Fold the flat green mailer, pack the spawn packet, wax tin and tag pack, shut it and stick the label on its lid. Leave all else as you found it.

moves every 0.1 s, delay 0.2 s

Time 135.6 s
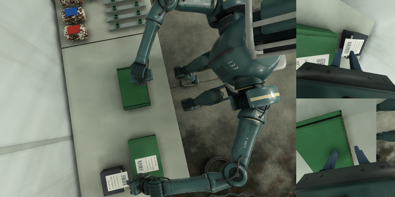C582 R495726308508600502598491517054e519655373 L476725178442581488421441483024e581669200

R472489534500500504500 L491511499
R470493536500500504500 L492510499500500500489
R470495537500500504500 L492503498
R470495537500500504500 L493496498500500500480
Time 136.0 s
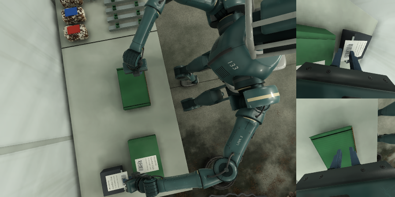C582 R486718319504600501598496517021e520649381 L471731177442581488421441484024e575673203

R470495537499500504500 L494494499
R471497533499499504500
R481499521
R492500507501500501500
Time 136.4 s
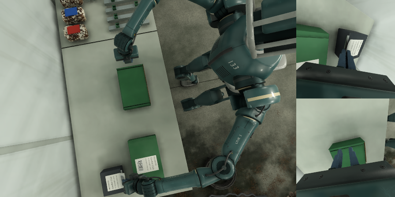C582 R474716334498600499598502517021e520650391 L468727177440579488422439483002e572673205

R498500499
hold
hold
hold
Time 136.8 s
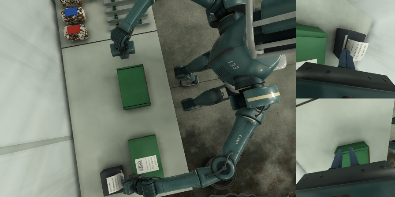C582 R471716338497600500598503518021e521651394 L468726177439578488423438484000e572673205

R499501498
R498501497
hold
hold
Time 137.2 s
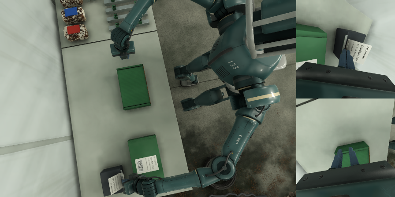C582 R471716338497600500598503517021e521651394 L468726177439578488423438484000e572673205

hold
L504505501
L506495502e501489501
L511483503e508483497
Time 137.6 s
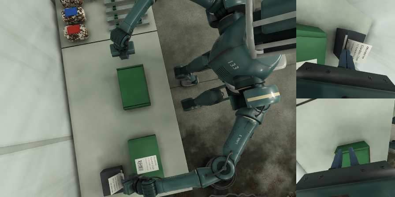C582 R470716337497600500598503517021e520651393 L468726177439578488423438484000e572673205

L515470503500500499500e519481492
L519462504499501504500
L522458507498501509500
L521459518498501512500
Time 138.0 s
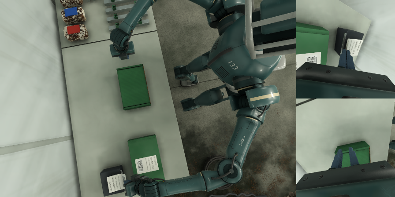C582 R470716337497600500598503517021e521651393 L472718178441580488422440484000e576667203

L518465531498501511500
L511480547499501508500
L505493557
L502501562500501502500
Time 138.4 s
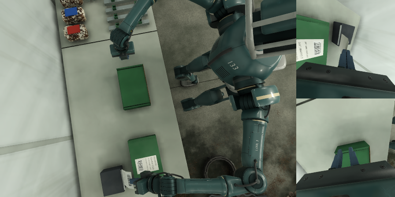C582 R470716337497600500598503517021e521651393 L481702187429569486432428487000e593663197

L501502563e492491504
L501502563500500502500e486491506
L501502563e482489508
L501503562500500501500e478490510
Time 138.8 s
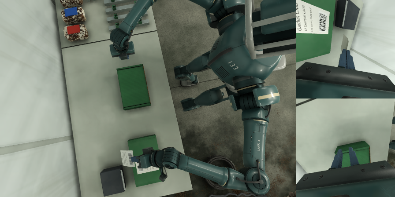C582 R470716337497600500598503517021e520651393 L482702212427567486434426488000e595661197

L501502562500500502500e474489513
L502502562e471489516
L502501562500500502500e467489520
L501501562e464489524
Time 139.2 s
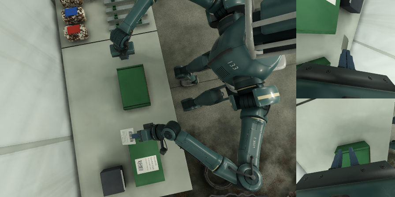C582 R470716337497600500598503517021e520651393 L482703235425565486436424488000e586656201

L501502562500501501500e463489529
L501502562500501502500e462490534
L501502562e462492538
L502501562500500502500e463493542
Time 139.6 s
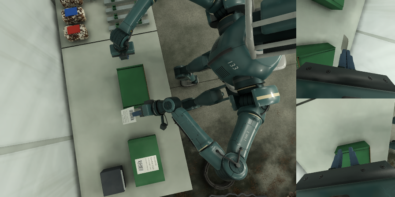C582 R470716337497600500598503517021e520651393 L483703261424564486438423489000e571652211

L502501562500500502500e465495546
L501502562500500502500e468497549
L501502558e473498548
L501501537500501501500
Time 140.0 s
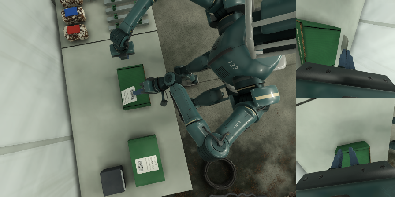C582 R470716337497600500598503517021e520651393 L484704290422561486440421489000e556648228

hold
L500500500
L500500499500500500500
hold
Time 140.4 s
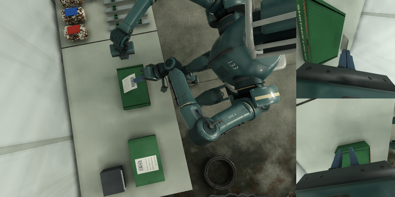C582 R470716337497600500598503517021e520651393 L485704302421560486441420489000e548648241

L500502500
L502512500
L503523502
L504526502500501500500
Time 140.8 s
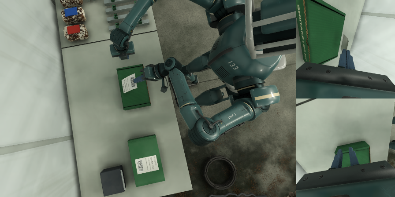C582 R470716337497600500598503517021e520651393 L485705302421560486441420489000e548648241

R501500497 L504524501
R503502479 L505523500
R504504458 L506522501
R505506447 L507522501
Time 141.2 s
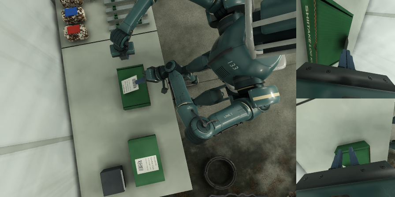C582 R470716336497600500598503517021e520651393 L486715303421560487441420490000e546653242

R506506447e499506453 L508521501
R506506447 L508518502
R505507449 L506515501
R504514459 L503509501
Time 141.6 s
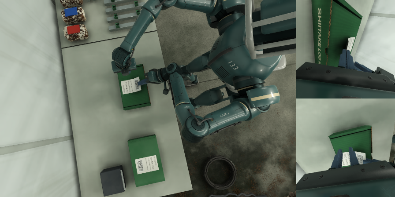C582 R472718318497600500598503517021e519653377 L489723303421560487441420490000e544658243

R503522473499500501500
R501525487 L501503500
R500522495 L501503500
R499518500
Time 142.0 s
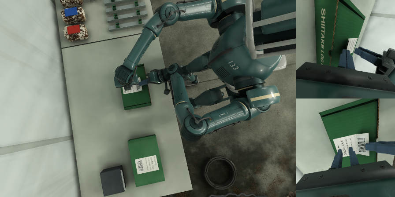C582 R474725300497600500598503517021e520660360 L490726304420559487442419490000e543661244

R500514500
R500508501 L501503500500500498500
hold
hold
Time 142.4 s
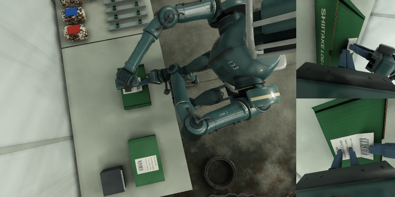C582 R474730299496600499598504517021e520663359 L490727304420559487442419490000e543661244

L501502500500500498511
L500501500
L500500500
L501497500
L508496501
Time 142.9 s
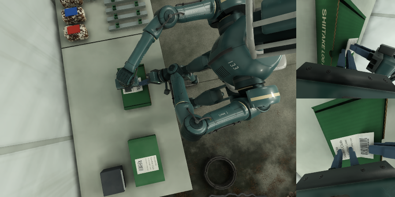C582 R474730299497600499598503517021e520663359 L491727304421560487441420490010e543661244

L515495503e501493502
L517496503e501493503
L516495500500500500540
L516486485498501501540
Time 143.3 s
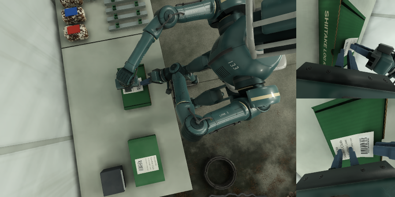C582 R474730299497600499598503517021e520663359 L494725304421560487441420490011e543659244

R501506501 L517477469496503501540
R506499502 L518474460494504499540
R515491503 L518477457493505497540
R529491506 L518483455493508492500e544479453
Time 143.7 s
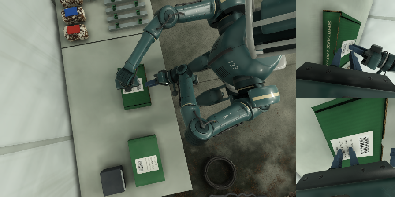C582 R474730299497600499598503517020e520663359 L501720299420559487442419494030e547654238

R538495507 L520489452493510487500
R530505506e500486513 L521493452493510485500
R513510502 L521495452493510484500
R503513501 L520495451493510484500
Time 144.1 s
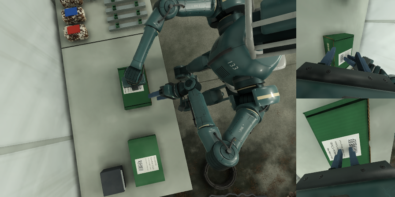C582 R485728301496600499598504517021e520656367 L509712280425565489434426508066e565646219

R501512500 L520494452493510484500
R501510500 L520494452493511485500e550523473
L519496454493511485500
R500510500501500499500 L512498470495507490500
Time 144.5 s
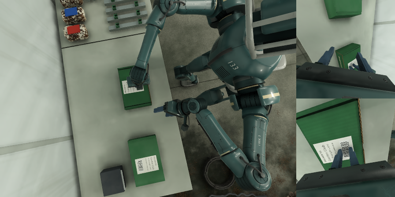C582 R488730302496600499598504517021e519655368 L517710260440579492422443525070e589648203

L504499488
hold
hold
hold
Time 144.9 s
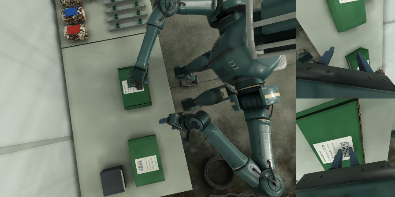C582 R488730302496600499598504517021e519656368 L523708247450586492418456537070e601655197

L499501500
R501498502
R501478504
R502464515500497500540
R505467532500490500540
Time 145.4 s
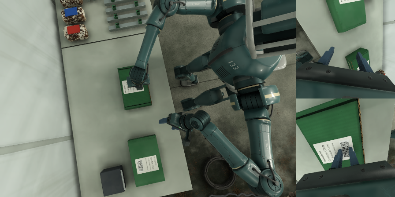C582 R488730302497600499598503517021e519655368 L523708247450586492418456537070e601655197

R508480547501485499540
R508487552501484499536e506486552
R509490553501484499500e509489552
R509491554501484498500
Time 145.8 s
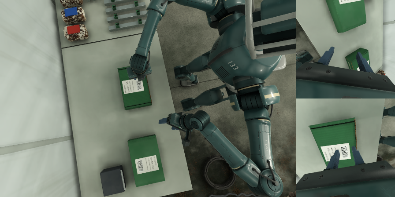C582 R490718314497600499596503529043e521648381 L523708247450586492418456537070e601655197

R509491554501484498500
R509490553501484499500
R509490553500484499500
R509490553501484499500e522503547
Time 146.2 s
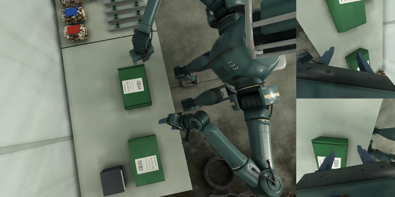C582 R494715333498600499588502548070e525645403 L523708247450586492418456537070e601655197

R509491553501484499500e524505544
R509490552501484499500e526508542
R507493542501488498500e521509532
R504496522501494499500
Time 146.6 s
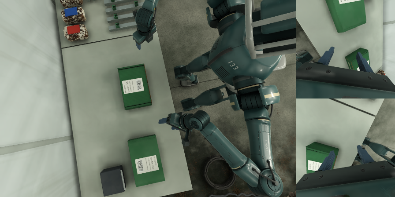C582 R498710358499600499573501569070e534647423 L523708247450586492418456537070e601655197

R501499505
hold
hold
hold
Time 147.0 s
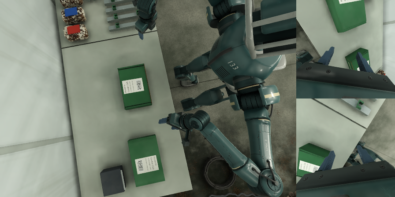C582 R500708369500600500564500577070e540649432 L523708247450586492418456537070e601655197

hold
R500500501
hold
hold
hold
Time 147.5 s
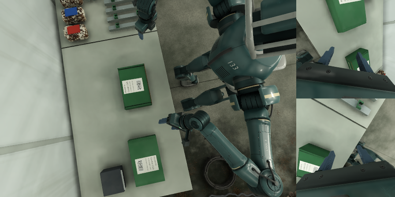C582 R500708369500600500565500576070e540649432 L523708247450586492418456537070e601655197

hold
hold
hold
hold
